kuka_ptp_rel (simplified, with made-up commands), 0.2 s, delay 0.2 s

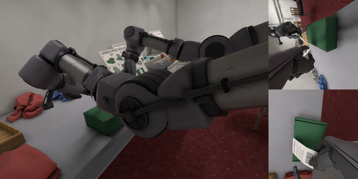R joints 63 -15 45 27 -98 140, 701 19 935, 32 88 -35, -39 -22 -89, 0, tips 15 41 124, 21 52 125, 5 49 125, -12 43 56, -28 40 50. L joints 60 1 50 43 -71 -128, 801 173 935, 84 -7 -54, 21 96 20, 0, tips 31 -82 89, 30 -143 97, 5 -40 64, -11 -38 59, -27 -36 54. Torso joints 366. Base. Camera 219 413 1150, 63 -69 -36, -76 -64 -11

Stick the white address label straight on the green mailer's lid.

R: PTP_REL {A1 0.03, A2 0.19, A3 -1.63, A4 0.83, A5 0.38, A6 -0.03}
L: PTP_REL {A1 -0.24, A2 -0.58, A3 -0.12, A4 -0.47, A5 0.51, A6 0.04}
